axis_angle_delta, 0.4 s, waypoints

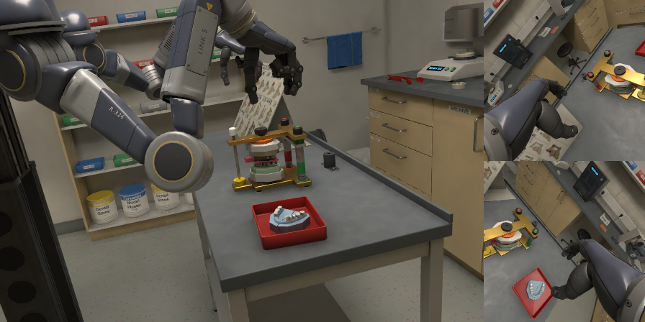R 486 -201 273, 0 0 -100, 94 33 0, 70, tips 15 4 124, 24 89 125, 6 90 125, -10 40 66, -21 39 60. L 505 198 262, 1 0 -100, -92 38 -1, 70, tips 15 -4 124, 24 -89 125, 7 -89 126, -9 -40 66, -21 -39 59. Base. Camera 285 -940 393, 16 94 -31, 97 -21 -13

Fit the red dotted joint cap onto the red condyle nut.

right position: 0.0 0.0 0.0; gripper: 7.0; thumb: 0.0 0.0 0.0; index: 0.0 0.0 0.1; middle: 0.0 -0.1 0.1; ring: 0.0 0.0 0.0; little: 0.0 0.0 0.0
left position: -1.2 2.0 1.1; rotation: -0.12 0.35 0.93 1.7; gripper: 7.0; thumb: -0.1 0.0 0.0; index: 0.0 0.0 0.0; middle: 0.0 0.0 0.0; ring: 0.0 0.0 0.0; little: 0.0 0.0 -0.1
base: 0.0 0.0 0.0
